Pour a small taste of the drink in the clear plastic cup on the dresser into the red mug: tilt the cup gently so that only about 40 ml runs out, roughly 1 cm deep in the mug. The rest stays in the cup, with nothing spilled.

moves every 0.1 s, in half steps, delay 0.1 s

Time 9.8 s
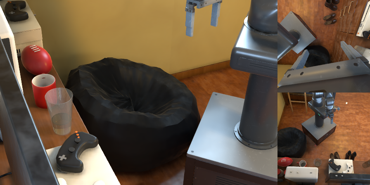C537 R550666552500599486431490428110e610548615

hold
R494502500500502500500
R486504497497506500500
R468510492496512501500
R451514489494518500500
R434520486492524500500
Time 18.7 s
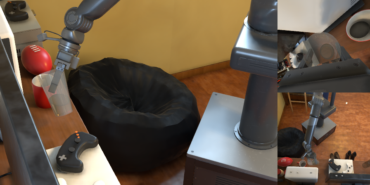C537 R435716542466581452489547588077e536608582

R488500520468508478500
R488498520468506478500
R487492521469506480500
R488490522471504481500
R490490518473502484500
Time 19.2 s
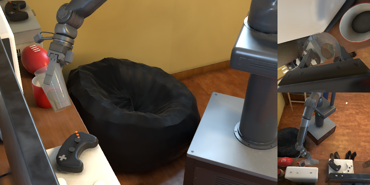C537 R433716546477570433506570571077e528614595

R491492517476500487500
R493494510479500487500
R496494507482500490500
R497496503483500491500
R497494506486500491500
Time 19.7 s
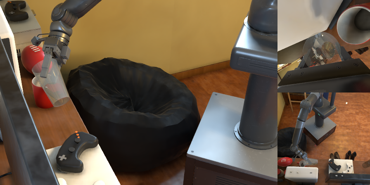C537 R431714549484558420515581556077e523621604

R499498504489500491500
R497496503489500494500
R499498504490500496500
R500496503490500496500
R499494501492500494500
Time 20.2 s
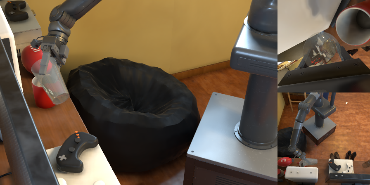C537 R430713551487551415520585548077e521626609

R497496503490500493500
R499496504490500493500
R500496503490500496500
R500496500493500496500
hold
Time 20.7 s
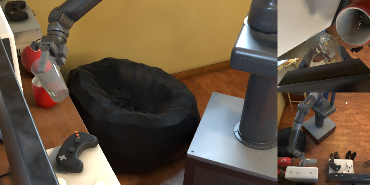C537 R430712551489545411524588541077e519629611

hold
R500498500497500500500
hold
R500500503500500500500
R500498500
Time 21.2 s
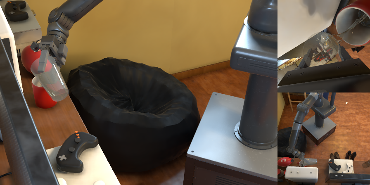C537 R430712551490543410525588540077e519631612

R500498500
hold
hold
R500500500503500503500
R501502499507500504500
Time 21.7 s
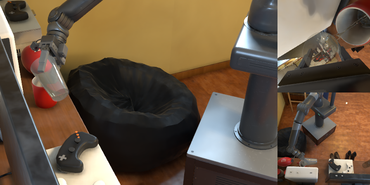C537 R430712551490544411525588540077e519630612

R504504496514500509500
R504506493521500513500
R504506490527500516500
R507506490531500517500
R510508487534500520500e526454447
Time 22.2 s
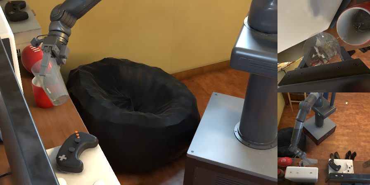C537 R431714550484557419516582555077e521624607

R510508485532500522500
R510512482532500519500
R512514480532498519500
R515514478532498519500
R515510478532498522500
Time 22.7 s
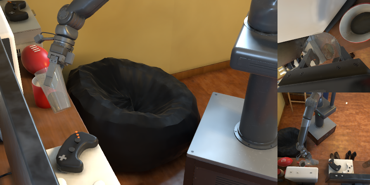C537 R434718545472575441500562579077e530612591

R513506476532496522500
R513506476531494520500
R513504476531494520500
R512504475531494520500
R510504473529494522500
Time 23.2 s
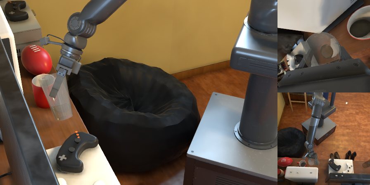C537 R437719539460582460488539591077e537608580

R510506473529492522500
R510508473531490523500
R510514473529490522500
R509526478525492520500
R506532480520494517500
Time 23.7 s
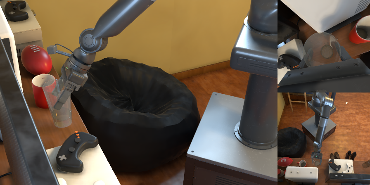C537 R439722532446581478475510596077e547610564

R503530489513496513500
R500522494506498506500
R500514500
R500508500
R500502500501500501500
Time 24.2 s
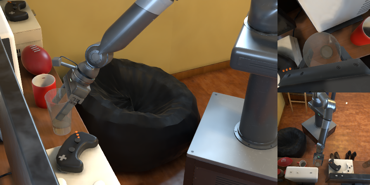C537 R440728530441579483472500596077e549616559

hold
hold
R501500501
hold
hold
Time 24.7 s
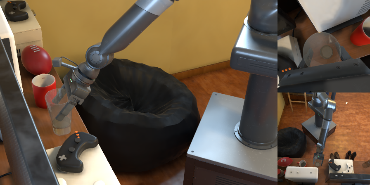C537 R440728530440578483472500596077e549616558

R500502500500500500523
hold
hold
hold
hold
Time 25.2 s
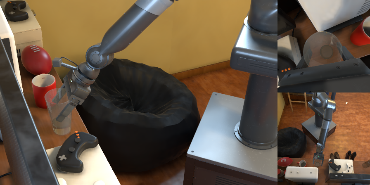C537 R440729530440579483472500596090e548616559

R500498500
R501498501500500500510
R504492501
R511484503
R523470506
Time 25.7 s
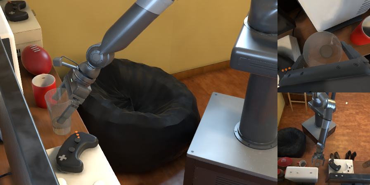C537 R440728530440578483472500596110e549615559

R532456510
R539442512
R545436512
R546434513
R546434513
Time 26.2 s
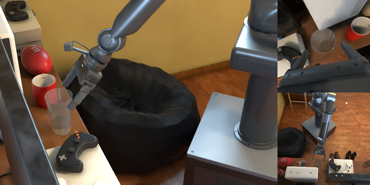C537 R450714533440578483472500596110e554601563

R541440513
R535448510
R524462507
R515476504
R506490503
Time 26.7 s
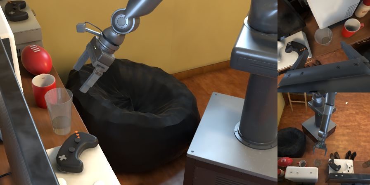C537 R458701535440578483472500596110e565587565

hold
hold
hold
hold
hold
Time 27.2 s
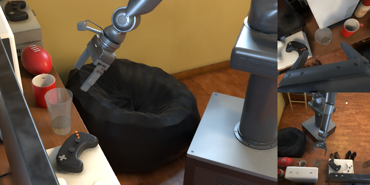C537 R459700536440578483472500596110e566586564

hold
hold
hold
hold
hold
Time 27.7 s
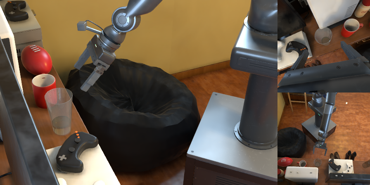C537 R459700536440578483472500596110e566586564

hold
hold
hold
hold
hold
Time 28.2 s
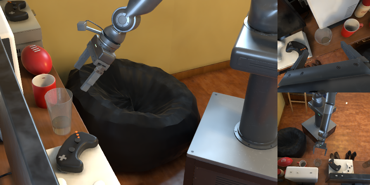C537 R459700536440578483472500596110e566586564

done
